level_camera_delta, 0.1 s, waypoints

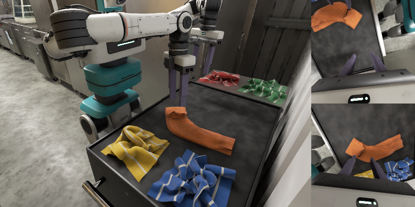R 81 323 551, 3 99 -10, 42 -10 -90, 58. L 199 278 741, -7 100 -6, -68 0 73, 57. Base. Camera 1382, 0 53 85, 100 0 0

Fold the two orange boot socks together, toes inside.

R500507538499522499500 L508499507500492500500 B500500500
